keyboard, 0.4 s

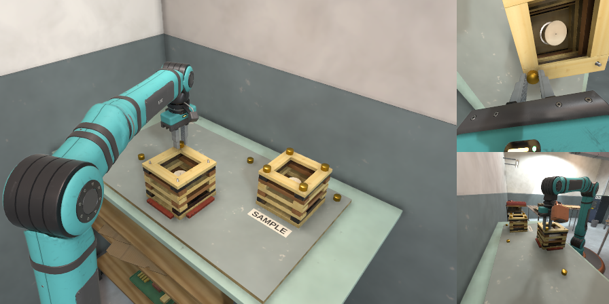R -141 625 960, 0 100 0, -63 -1 -77, 23. Base. Camera 789, 1 57 82, 100 -2 0

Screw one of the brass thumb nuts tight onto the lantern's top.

> d1 e47 x23
